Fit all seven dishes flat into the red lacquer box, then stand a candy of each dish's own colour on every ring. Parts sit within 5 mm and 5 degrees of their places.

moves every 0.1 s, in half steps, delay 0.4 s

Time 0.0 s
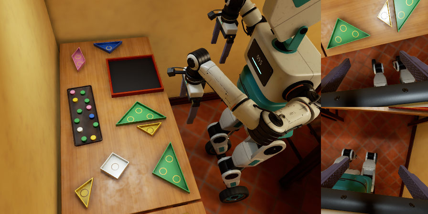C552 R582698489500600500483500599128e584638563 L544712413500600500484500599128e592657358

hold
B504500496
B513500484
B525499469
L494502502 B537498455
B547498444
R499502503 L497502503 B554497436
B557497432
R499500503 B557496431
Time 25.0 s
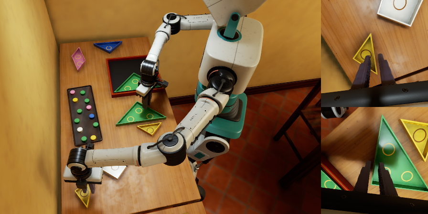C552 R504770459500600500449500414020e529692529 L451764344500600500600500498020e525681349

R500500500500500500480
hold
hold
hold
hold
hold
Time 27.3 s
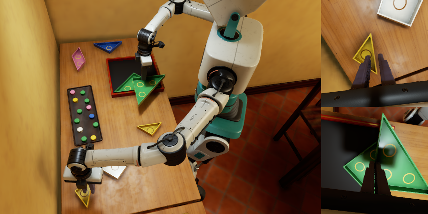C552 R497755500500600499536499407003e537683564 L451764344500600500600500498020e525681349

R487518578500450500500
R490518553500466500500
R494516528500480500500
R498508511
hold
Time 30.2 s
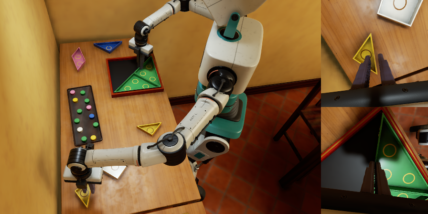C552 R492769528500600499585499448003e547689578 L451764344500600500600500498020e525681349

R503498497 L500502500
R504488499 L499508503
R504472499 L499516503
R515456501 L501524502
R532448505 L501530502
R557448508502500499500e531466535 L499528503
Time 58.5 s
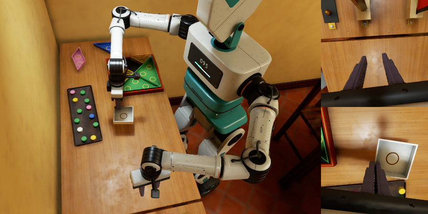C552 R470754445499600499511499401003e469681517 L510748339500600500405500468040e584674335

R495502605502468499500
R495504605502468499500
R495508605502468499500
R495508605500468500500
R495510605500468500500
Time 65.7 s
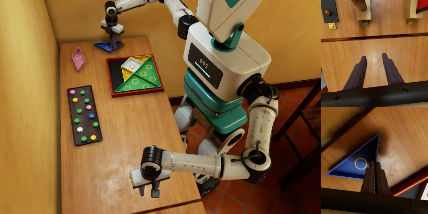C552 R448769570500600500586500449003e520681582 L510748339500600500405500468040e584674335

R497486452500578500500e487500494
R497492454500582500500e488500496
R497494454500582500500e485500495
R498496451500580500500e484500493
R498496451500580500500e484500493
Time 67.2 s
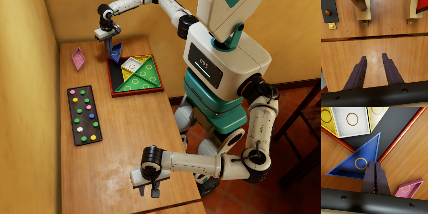C552 R447756535500600500417500444003e508681577 L510748339500600500405500468040e584674335

hold
hold
R500504500499500498500
R500510500500500496500
R502512499
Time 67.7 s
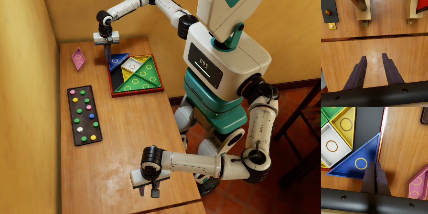C552 R446759530500600500403500476003e505681575 L510748339500600500405500468040e584674335

R502512499
R502508499
R504506499
R504510499
R502516499
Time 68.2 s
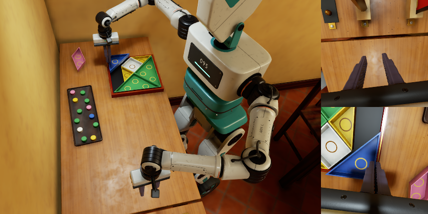C552 R446761530502600501403502476003e504681574 L510748339500600500405500468040e584674335

R500516500
R498514501
R498510501
R498506501
hold
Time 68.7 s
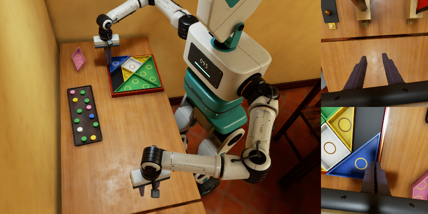C552 R447765529502600501403502476003e504681574 L510748339500600500405500468040e584674335

R501500502
hold
hold
hold
R501500502500500500511
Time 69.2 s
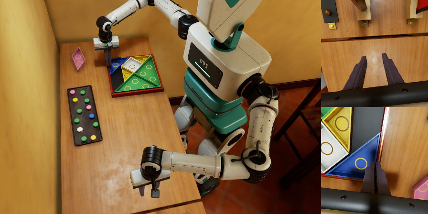C552 R447767530502600500403502476003e503681574 L510748339500600500405500468040e584674335

R501498502
R499488503
R493476505502498499517
R469468510500494500500
R443468518500490500500
R421476528501488502500
R410486533501486502500
R404496535501484502500
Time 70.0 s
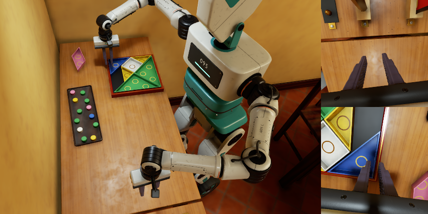C552 R446764530502600501403502475020e504681574 L510748339500600500405500468040e584674335

R404506535501484502500e444500449
R410514534501486502500e445500442
R420518531501488504500
R446522521501492504500
R470522511501494504500
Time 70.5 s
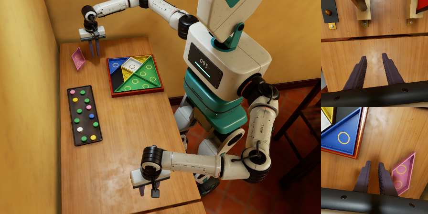C552 R425759538501600500407501464020e493682566 L510748339500600500405500468040e584674335

R487514505
R496504500501500502500
hold
hold
R501512502
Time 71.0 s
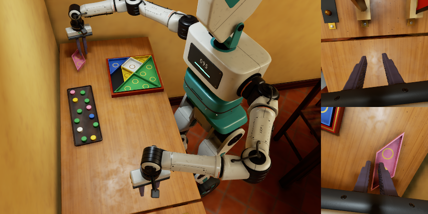C552 R407764545500600500411500454020e481684551 L510748339500600500405500468040e584674335

R501522502
R500526500
R500524500
R500514500
R500504500
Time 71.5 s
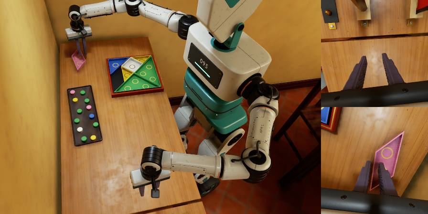C552 R407766545500600500411500455020e481685551 L510748339500600500405500468040e584674335

hold
R500500500500498500480
hold
hold
hold
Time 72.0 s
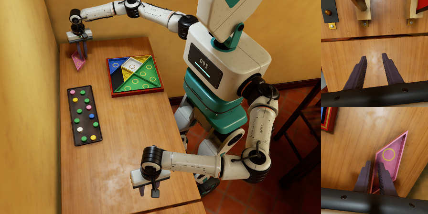C552 R407770545500600500411500455020e481686550 L510748339500600500405500468040e584674335

hold
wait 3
R499486498
R501470497500498500500
R508446493500488500500
R516432485500472500500
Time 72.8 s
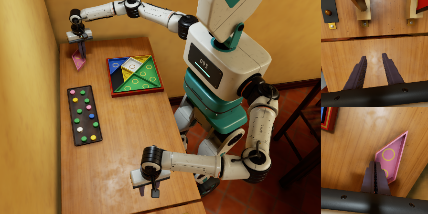C552 R407770545500600500411500454003e481686550 L510748339500600500405500468040e584674335

R528444472500450500500
R540466463499430498500
R544482459499422498500
R546490459499422498500
R546492457497422499500
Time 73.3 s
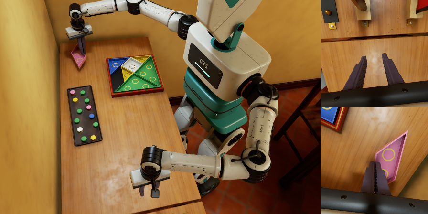C552 R410758542499600500420500441003e484682556 L510748339500600500405500468040e584674335

R544492458497420499500
R544494459500420500500
R546496459500422500500
R546496457499422498500
R544498458499422498500
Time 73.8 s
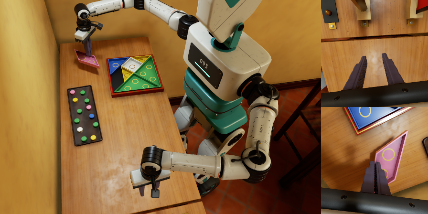C552 R421754532500600500474500403003e489681562 L510748339500600500405500468040e584674335

R544502458499422498500
R544504459499422498500
R544504459499420498500
R544506458499420498500
R546510457499422498500e497496499
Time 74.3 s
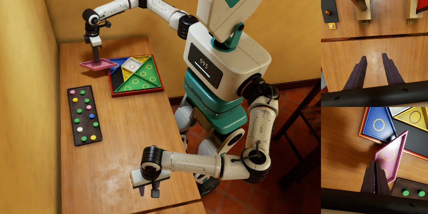C552 R434753519499600501555501417003e493681566 L510748339500600500405500468040e584674335

R546512459499422498500e495496498
R543512460499426498500e494500496
R538512464497434499500e492502495
R527514475497452499500e494502496
R514514486500474500500e494502496
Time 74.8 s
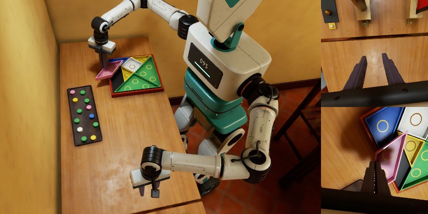C552 R447755507500600501598501478003e493681566 L510748339500600500405500468040e584674335

R506508493500490500500e497500497
hold
hold
hold
R501506502501500497500
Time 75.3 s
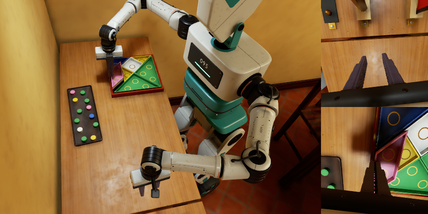C552 R454759500500600500597500524003e492682565 L510748339500600500405500468040e584674335

R501512502
R500514500
R500512500
R500508500
R500506500
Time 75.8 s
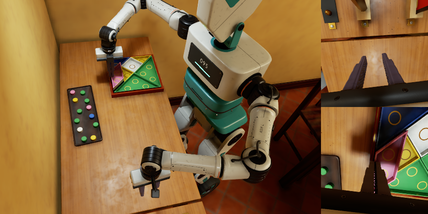C552 R454760500501600500597499524003e491682564 L510748339500600500405500468040e584674335

R500510500
R500516500
R500516500
R500514500
R500510500
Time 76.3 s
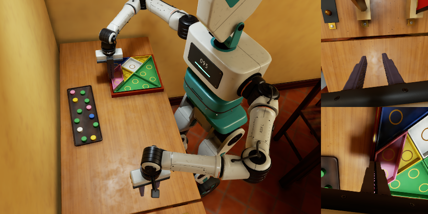C552 R454763500501600500597499524003e491682564 L510748339500600500405500468040e584674335

R499506498
hold
hold
R502500499500500500511
hold
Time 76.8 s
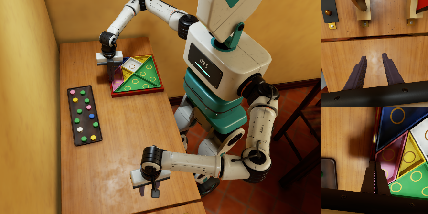C552 R454767500501600500597499524003e491683563 L510748339500600500405500468040e584674335

R500488500
R498476494502502499533
R490468469
R484468442500500500500
R478474421e451492440 Le500502500
R474482409e445490425
R472488406
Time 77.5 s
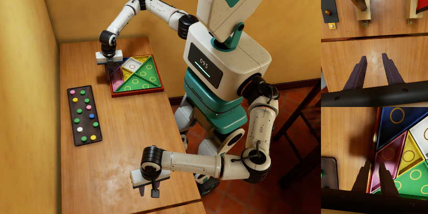C552 R454764500501600500597499523035e490682563 L510748339500600500405500468040e584674335

R474492403
R473496401
R474502403
R474510405499500503500
R472514406
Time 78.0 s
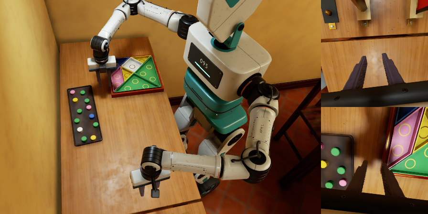C552 R447758476501600501597499523036e475681541 L510748339500600500405500468040e584674335

R473520412
R476524421
R484526448
R493522475
R495514493
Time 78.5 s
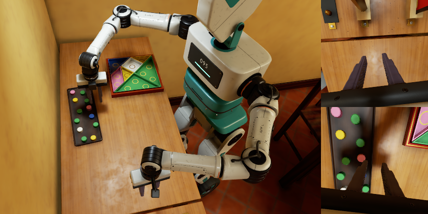C552 R440760449501600501597499523036e469683514 L510748339500600500405500468040e584674335

hold
hold
hold
R500512500498498501500
R501524502
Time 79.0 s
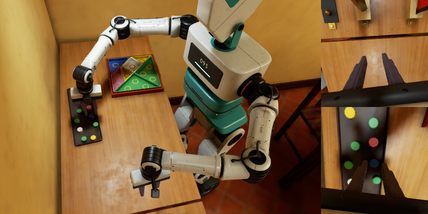C552 R437765439501600501597499523036e469686506 L510748339500600500405500468040e584674335

R501528502
R500524500
R500514500
R500504500
hold
